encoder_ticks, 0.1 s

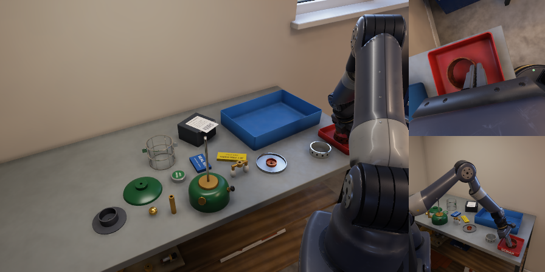R joints 87 62 74 -43 32 -95, 10 -592 33, -34 -32 -88, -68 73 0, 4. Torso joints 543. Base. Camera 232 449 710, 28 -77 -57, -95 -31 -6
3038,2757,2889,1559,2412,963,4,543,0,0,2048

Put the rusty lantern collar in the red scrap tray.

3038,2757,2890,1560,2413,962,18,543,0,0,2048
